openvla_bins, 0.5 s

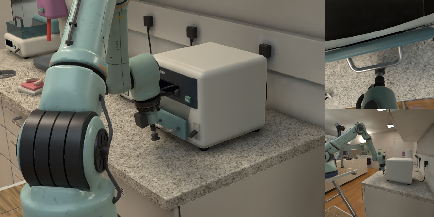R -20 81 1448, 17 88 45, 60 27 -76, 40. Camera 615, -3 -93 -36

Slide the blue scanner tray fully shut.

109 85 97 128 128 128 255
